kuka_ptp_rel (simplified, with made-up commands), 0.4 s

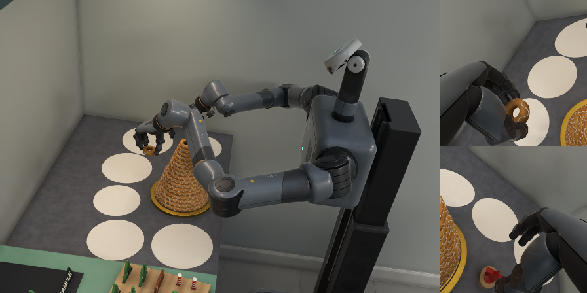R joints 16 63 -23 126 38 -76 51, 549 -266 170, -1 0 -100, 100 -3 -1, 65, tips 16 6 123, 27 88 125, 6 88 124, -13 40 66. L joints 72 33 -63 93 53 -68 46, 637 -66 232, 0 0 -100, -87 49 0, 38, tips 16 -20 123, 26 -73 124, 6 -75 124, -13 -42 56. Torso joints 670. Base. Camera 385 1317 1233, 1 -82 -57, -99 -9 11

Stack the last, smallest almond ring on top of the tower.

R: PTP_REL {A1 -4.33, A2 -1.48, A3 -2.16, A4 -5.25, A5 -4.43, A6 7.49, A7 -1.60}
L: PTP_REL {A1 3.87, A2 1.22, A3 2.35, A4 11.36, A5 1.97, A6 -9.17, A7 8.63}
L: GRIP(23.2)
